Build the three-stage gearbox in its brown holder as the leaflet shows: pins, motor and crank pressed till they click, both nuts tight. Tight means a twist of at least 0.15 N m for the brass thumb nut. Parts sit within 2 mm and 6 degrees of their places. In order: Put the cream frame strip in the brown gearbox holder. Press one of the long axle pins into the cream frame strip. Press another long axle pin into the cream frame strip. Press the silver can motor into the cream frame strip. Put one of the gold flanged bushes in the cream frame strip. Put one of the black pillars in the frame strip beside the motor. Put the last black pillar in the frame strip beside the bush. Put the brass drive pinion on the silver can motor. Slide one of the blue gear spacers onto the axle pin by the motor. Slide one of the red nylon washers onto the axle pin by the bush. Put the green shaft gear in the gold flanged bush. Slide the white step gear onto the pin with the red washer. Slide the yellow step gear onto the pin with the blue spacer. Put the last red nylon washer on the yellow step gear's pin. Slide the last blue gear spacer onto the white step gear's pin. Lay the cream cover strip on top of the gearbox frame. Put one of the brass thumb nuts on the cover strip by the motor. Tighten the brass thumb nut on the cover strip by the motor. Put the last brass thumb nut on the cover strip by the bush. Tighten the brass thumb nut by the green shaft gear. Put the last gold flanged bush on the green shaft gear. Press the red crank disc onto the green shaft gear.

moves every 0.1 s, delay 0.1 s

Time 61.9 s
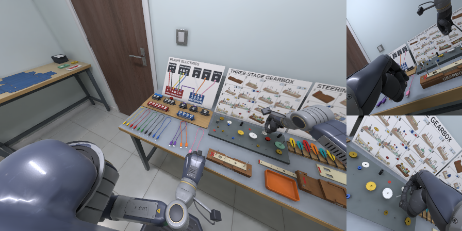C546 R612618337502600504544496590000t517538607i519552608m507544567r490541560l479540555e625572237 L533629307539565566481575437000t521456580i518452625m506457574r490460566l478462560e431634266

R459496474t501504498i501496498r500501499
R459496474m500501498r500501498l500500498
R459496475m500500498
R459496475t500504498m500500498r500501498l500501499e499497504
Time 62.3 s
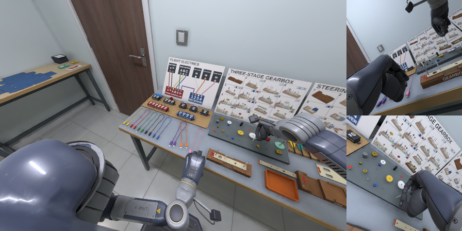C546 R595617326502600504544496589000t518538607i519552608m507545566r490542559l478540553e626572234 L533629307539565566481575437000t521456580i518452625m506457574r490460566l478462560e431634266

R458497475e498495508
R459497475e498497510
R462498476e497500512
R465499478e495501515
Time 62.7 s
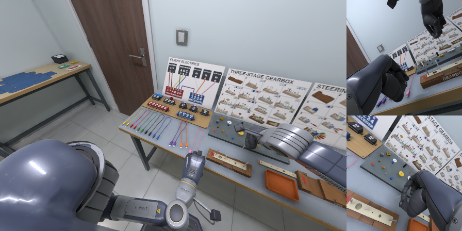C546 R578616315502600504544496590000t517538607i519552608m507544565r490543558l478541553e625571238 L533629307539565566481575437000t521456580i518452625m506457574r490460566l478462560e431634266

R471502482e496501514
R479507487e497503511
R488515492e498506506
R494521496
